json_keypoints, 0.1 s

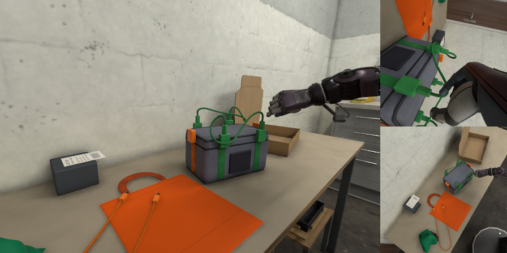R 299 -611 217, 57 -63 -52, 76 64 7, 13, tips 12 19 104, 13 54 104, 5 36 62, -8 33 56, -18 33 50. Base. Camera 352 45 314, 32 -92 -22, -94 -33 1
{"arm": {"points": [230.4, -535.4, 280.1, 286.4, -621.7, 216.0, 311.9, -600.4, 218.2], "thumb": [12.1, 19.1, 104.0], "index": [13.3, 54.0, 103.9], "middle": [5.0, 36.2, 61.8], "ring": [-8.3, 33.4, 55.7], "little": [-17.8, 32.7, 50.1]}, "base": [0.0, 0.0, 0.000]}

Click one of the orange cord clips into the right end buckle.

{"arm": {"points": [214.3, -505.1, 306.4, 268.8, -591.9, 241.4, 296.0, -569.4, 244.0], "thumb": [12.2, 19.1, 104.0], "index": [12.3, 59.0, 104.9], "middle": [4.8, 36.5, 61.7], "ring": [-8.4, 34.1, 54.9], "little": [-17.6, 32.6, 50.2]}, "base": [0.1, 0.0, 0.000]}
